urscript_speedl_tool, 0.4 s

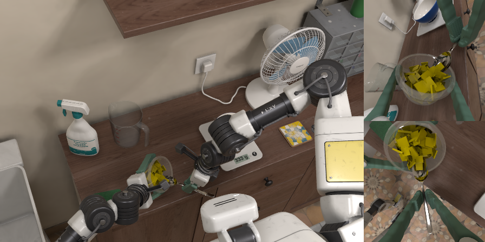R 106 1240 672, -25 96 8, 34 1 94, 6. L -3 1243 714, 31 57 76, 30 70 -65, 107. Camera 1349, 5 80 60, 100 -7 0

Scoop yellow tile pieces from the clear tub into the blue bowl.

speedl(in_tool([0.000, 0.000, 0.000, 0.00, 0.00, 0.00]), a=5) # right
rq_move(255) # right
speedl(in_tool([0.000, 0.000, 0.000, 0.00, 0.00, 0.00]), a=5) # left
rq_move(43) # left
